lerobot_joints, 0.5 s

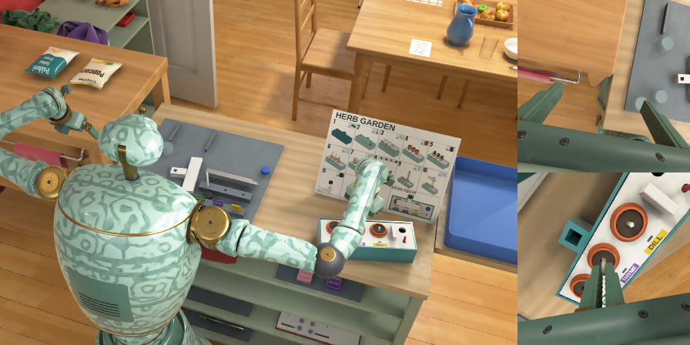R joints 129 96 -97 91 -143 136 -27, 386 -608 122, 0 1 -100, -49 -87 -1, 6. L joints 141 88 -80 144 152 -127 102, 362 332 227, 44 -1 -90, 0 -100 1, 110. Torso joints 195. Base. Camera -709 -620 1391, 67 21 -72, 31 -95 2
{"right_j1.pos": 128.8, "right_j2.pos": 95.7, "right_j3.pos": -96.7, "right_j4.pos": 90.6, "right_j5.pos": -142.9, "right_j6.pos": 136.2, "right_j7.pos": -26.7, "right_grip.pos": 5, "left_j1.pos": 141.5, "left_j2.pos": 88.5, "left_j3.pos": -80.1, "left_j4.pos": 143.7, "left_j5.pos": 151.7, "left_j6.pos": -126.5, "left_j7.pos": 102.0, "left_grip.pos": 100, "t1.pos": 195.4, "forward.pos": 0.0, "left.pos": 0.0, "turn_left.pos": 0.0}

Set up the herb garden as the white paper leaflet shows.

{"right_j1.pos": 128.4, "right_j2.pos": 96.5, "right_j3.pos": -98.4, "right_j4.pos": 91.5, "right_j5.pos": -140.1, "right_j6.pos": 132.0, "right_j7.pos": -23.8, "right_grip.pos": 0, "left_j1.pos": 141.5, "left_j2.pos": 88.5, "left_j3.pos": -80.1, "left_j4.pos": 143.7, "left_j5.pos": 151.7, "left_j6.pos": -126.5, "left_j7.pos": 102.0, "left_grip.pos": 100, "t1.pos": 195.4, "forward.pos": 0.0, "left.pos": 0.1, "turn_left.pos": 0.0}
